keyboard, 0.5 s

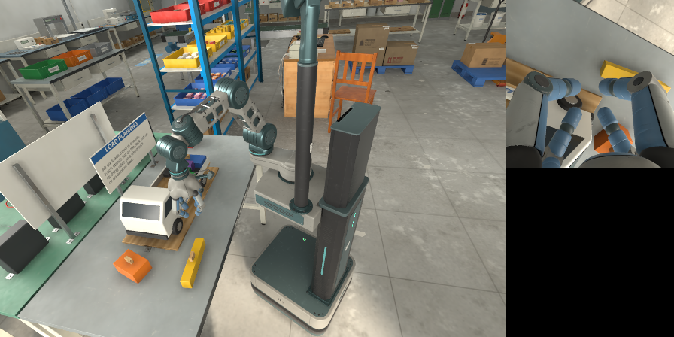R -280 673 661, 0 100 0, -53 0 -85, 39, tips 0 -29 157, 30 0 157, 0 29 157, -29 0 157. Base. Camera 848, -5 61 79, 100 8 0

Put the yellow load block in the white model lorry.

> d4 f53 s12
